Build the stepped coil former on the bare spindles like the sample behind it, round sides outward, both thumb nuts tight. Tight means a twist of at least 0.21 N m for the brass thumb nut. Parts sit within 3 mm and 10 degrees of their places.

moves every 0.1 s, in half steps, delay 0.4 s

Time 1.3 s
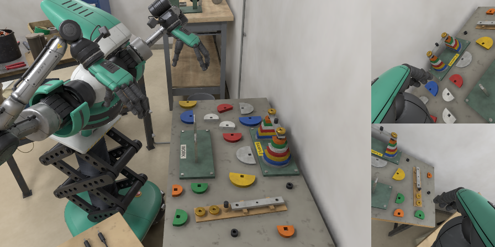C534 R453593421500600500593500463096t515488623i521606624m504606625r487607622l472604602e376598391 L498600502500600500407500536096t515512623i521394624m504394625r487393622l472396602e482582590

hold
B501496503
B505487513
B511475525
B518463537
R503504490 B522453547
B526446554
B527443558
B528443558
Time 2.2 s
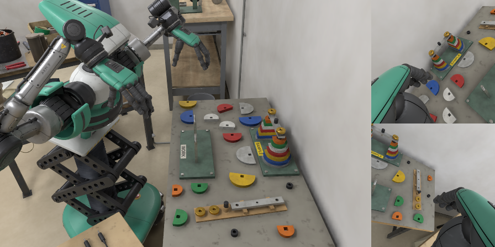C534 R458593418500600499594500467096t515488623i521606624m504606625r487607622l472604602e381598385 L499599501501600499405501532096t515512623i521394624m504394625r487393622l472396602e479582589

B526445556
B524450551
B520458543
B515468532
L497498506 B508481520
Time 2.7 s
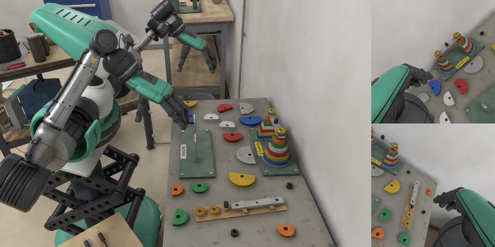C534 R481593402500600500599500487096t515488623i521606624m504606625r487607622l472604602e410597357 L504600492500600500401501512096t515512623i521394624m504394625r487393622l472396602e468582575

hold
hold
hold
hold
hold
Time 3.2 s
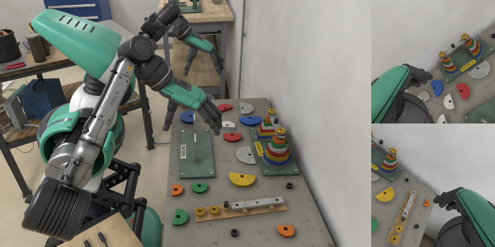C534 R497594395500600500600500499096t515488623i521606624m504606625r487607622l472604602e435597341 L509600487500600500400500500096t515512623i521394624m504394625r487393622l472396602e462582565

hold
hold
hold
R498496502 L498496500
R496484501e514498502 L496482499e519510493
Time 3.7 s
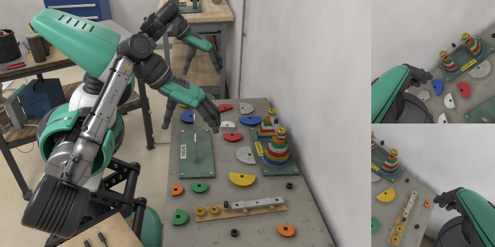C534 R496593396500600500600500499096t515488623i521606624m504606625r487607622l472604602e435597341 L508600488500600500400500500096t515512623i521394624m504394625r487393622l472396602e461582565

R494464501500500498500e525490505 L494462499500500498500e533512487
R494450501e529478508 L496448501e534504481
R496446501e525472509 L496446501e526494480
R498452500e519470509 L498452500e518490481
R502464500e513474508 L502464500e512490484
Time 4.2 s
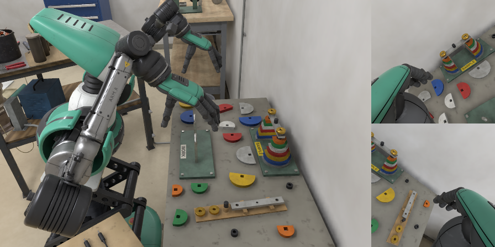C534 R495591397500600500600500498096t515488623i521606624m504606625r487607622l472604602e436597341 L508597488501600500400501500096t515512623i521394624m504394625r487393622l472396602e463583564

R504474499e513482508 L506472499e512496488
R506476501e513482506 L506474499e512496486
R506484501500500502500e511490507 L504484499e510508486
R504496501e511500505 L502498500e511514488
R502504500e508506503 L502504500500500502500e507512493
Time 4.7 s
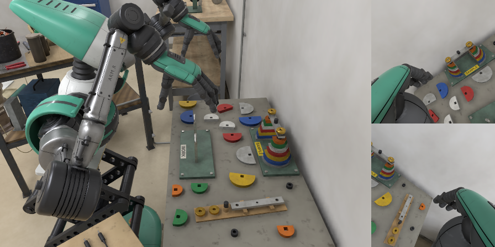C534 R494579397501600500600499498096t515488623i521606624m504606625r487607622l472604602e442591343 L507585488501600500400501500096t515512623i521394624m504394625r487393622l472396602e469582560

Le504506497
L502498500
hold
Lm500501500
Li498500500m500515500r500508501l500501501
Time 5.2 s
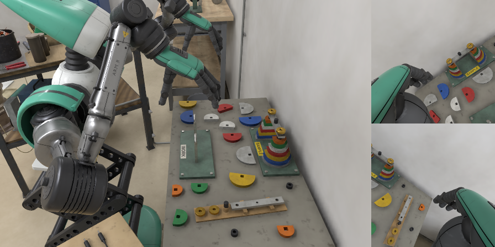C534 R496577397500600500600500498096t515488623i521606624m504606625r487607622l472604602e445589345 L508583488500600500400500500096t515512623i521394624m504394625r487393622l472396602e472583557

Li496500500m500547485r500538496l502520507
Li495500500m501556465r502563471l505552499
Lm502543453r502555450l507563472
Li498500500m502519463r502528451l505543452
L498498500r501506472
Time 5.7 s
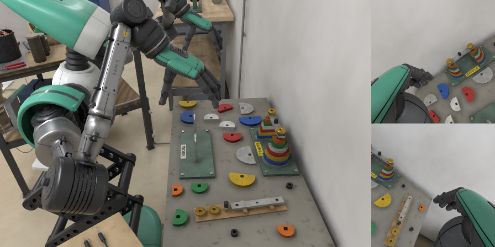C534 R496576397500600500600500498096t515488623i521606624m504606625r487607622l472604602e445589345 L508583488500600500400500500096t515512623i520394624m504403625r488398622l472397603e472583557

Ll500500481
Lr500499497
Rm500499500 Lr500500498l501500498
Ri498500500m500485500r500492501l500499501
Ri496500500m500453485r500462496l502480507 Lr500500499
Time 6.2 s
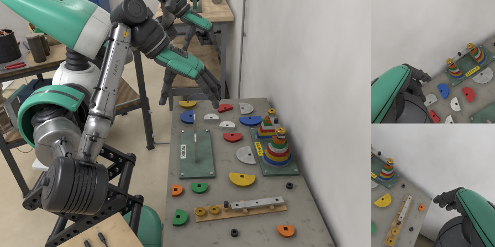C534 R496576397500600500600500498096t515488623i521606624m504606625r487607622l472604602e445589345 L508583488500600500400500500071t515512623i516395624m506456575r490460569l478461563e472583557

Ri495500500m501444465r502437471l505448498
Rm502457453r502445450l507437472
Ri498500500m502481463r502472451l505457452
Rr501495472l503484462
Rl500501482
Rr500501497l500501495
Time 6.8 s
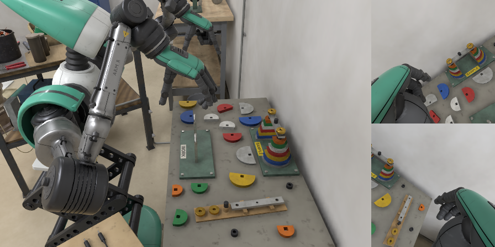C534 R496576397500600500600500498081t515488623i518606624m504562612r487568617l474582609e445589345 L508583488500600500400500500072t515512623i516395624m506457575r490460566l479461560e472583557

Rr500500498l500501497 L504508497t500495501i500505501
L513526490t500489501i500511501e495500509
L525552478496500501500t500489501i500511501e488496518
L536578469490500499500t500487500i500513500e483496525
L545598461482498500500t500487500i500513500e491520521
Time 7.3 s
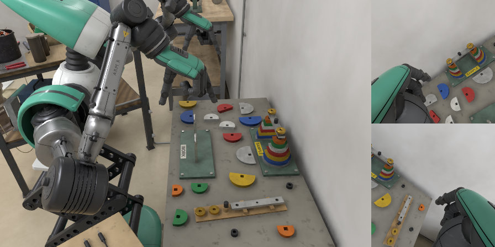C534 R496576397500600500600500498071t515488623i516605624m506543575r490540568l478539562e445589345 L508583488500600500400500500072t515512623i516395624m506457575r490460566l479461560e472583557

L551608459476498499500t500487500i500512500e502546512
L554610456474498500500t500485500i500514500m500500498r500500499l500500499e510570503
L558612454474498500500t500498500i500502500m500500499r501500500
L563604447472498500500t500494500i500507500
L568596440472498500500t500503500i500496500m500500501
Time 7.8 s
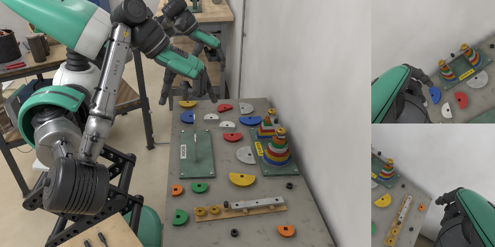C534 R496576397500600500600500498071t515488623i516605624m506543575r490540566l478539560e445589345 L516598482500600494400500499046t515496624i516412625m506457575r490460566l479461560e470584560

L569596442471498498500r499500500
L563604447471496498500r499500500
L551610459473496498500t500501500e500564484
L538614470473496498500e491562491
L524602483477498497500
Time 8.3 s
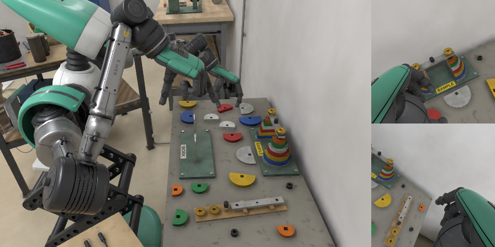C534 R496576397500600500600500498071t515488623i516605624m506543575r490540566l478539560e445589345 L532625468500596471400499498029t515485624i516423625m506457574r491460566l479461559e473602558

L513578490484498498500
L505546495490498499500
L504520497
L500504500
hold
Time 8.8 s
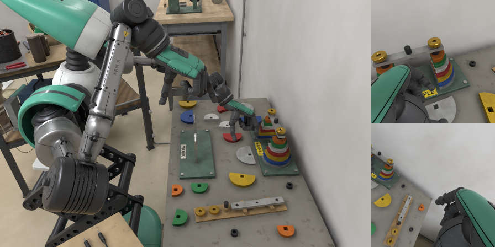C534 R496576397500600500600500498071t515488623i516605624m506543575r490540566l478539560e445589345 L544653458502587451400500496034t515487624i516419625m506457574r490460566l479461559e473617553

hold
hold
L501512504
L501526508
L501534508
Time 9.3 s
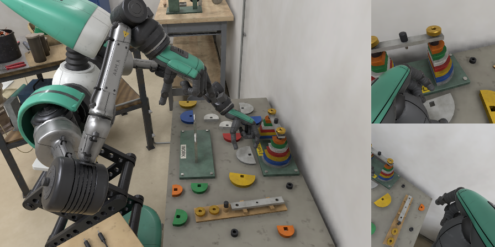C534 R496576397500600500600500498071t515488623i516605624m506543575r490540566l478539560e445589345 L545659457502585447400500496034t515487624i516419625m506457574r490460566l479461559e472621553

L501534504t500497500i500503500
L500526502t500495500i500505500
L500520500t500495500
Lt500496500i500505500
Lt500496500i500504500
Li499504500
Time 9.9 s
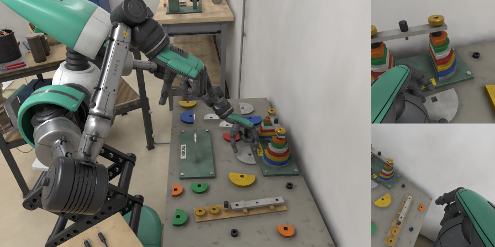C534 R496576397500600500600500498071t515488623i516605624m506543575r490540566l478539560e445589345 L545665459502585447400500496034t515487624i516419625m506457574r490460566l479461559e470624553

Lt499500500i499504500
Lt500498500i500502500
Lt500492499i501507499m500500498r500500499l500499499
L498502500500500500500t500486497i501512497m500500497r500500497l501500497
L498500500t500484497i501514497m500500497
L493484505m500500497r500500497l501499497
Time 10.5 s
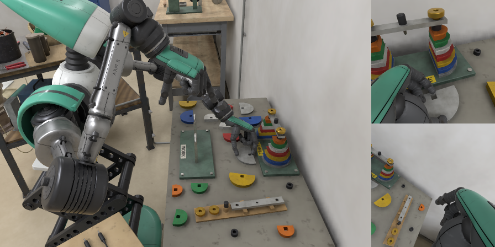C534 R496576397500600500600500498071t515488623i516605624m506543575r490540566l478539560e445589345 L545668459502585447400500496026t515483625i515426626m506457574r490460566l479461559e470625553

L484464512500504500500m500500497r500500497l501499497e497480523
L467440521500518500500t501485497m500500497e490464542
L454428531500536500500m500500497r500500497l500500498e481454553
L450418535500556500500
L454414533500572500500m500500497r500499497l500500498
L454414531498580500500
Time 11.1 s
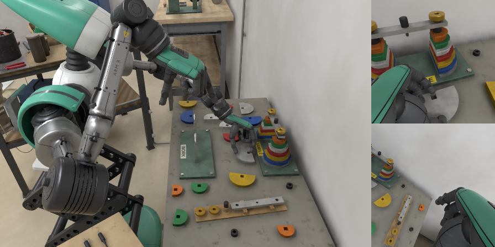C534 R496576396500600500600500498071t515488623i516605624m506543575r490540566l478539560e445589345 L544666459502585447400500496026t515482624i515425625m506457571r490460562l479460556e470624555

L452416531498584500500m500500497r500499498l500499498
L446420534498584498500
L440426535498584498500
L431440540498584500500m500499499r500499499l500499499
L425456543498584502500
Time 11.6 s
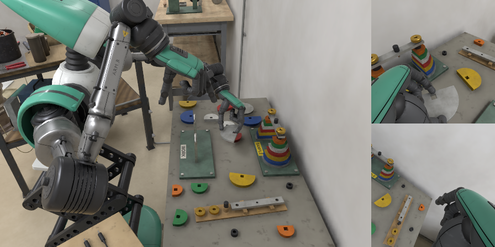C534 R496576397500600500600500498071t515488623i516605624m506543575r490540566l478539560e445589345 L530645468476585453411500545026t515482624i515425625m506457566r490460558l479460552e465613566

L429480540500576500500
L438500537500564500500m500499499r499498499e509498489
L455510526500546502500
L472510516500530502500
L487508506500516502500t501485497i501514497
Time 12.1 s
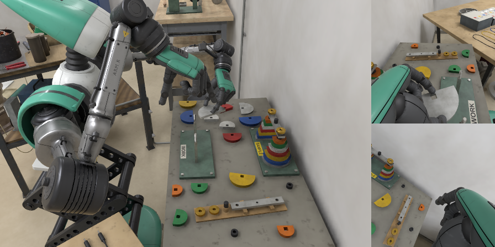C534 R496576397500600500600500498071t515488623i516605624m506543575r490540566l478539560e445589345 L513629478451585481464500593026t515482624i515425625m506456563r490459556l478458551e468611563

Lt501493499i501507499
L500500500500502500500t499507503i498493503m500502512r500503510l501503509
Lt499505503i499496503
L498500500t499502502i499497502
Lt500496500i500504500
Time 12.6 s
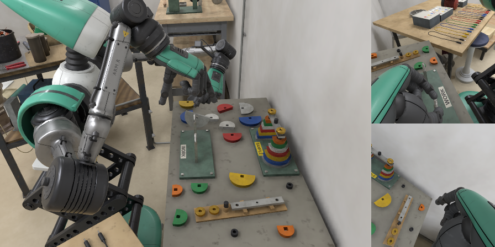C534 R496576397500600500600500498071t515488623i516605624m506543575r490540566l478539560e445589345 L502630485447585500500500600005t516468622i516439623m506455562r490457556l478458551e470612561

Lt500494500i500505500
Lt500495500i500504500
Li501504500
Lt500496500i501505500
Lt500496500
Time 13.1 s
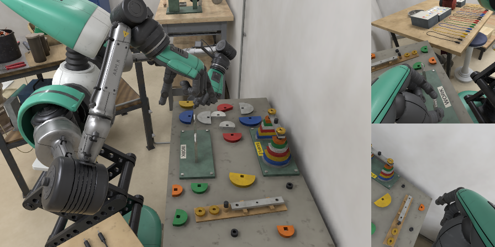C534 R496576397500600500600500498071t515488623i516605624m506543575r490540566l478539560e445589345 L502630485447585500501500600008t515470624i516437625m506457574r490460565l479461559e470612561

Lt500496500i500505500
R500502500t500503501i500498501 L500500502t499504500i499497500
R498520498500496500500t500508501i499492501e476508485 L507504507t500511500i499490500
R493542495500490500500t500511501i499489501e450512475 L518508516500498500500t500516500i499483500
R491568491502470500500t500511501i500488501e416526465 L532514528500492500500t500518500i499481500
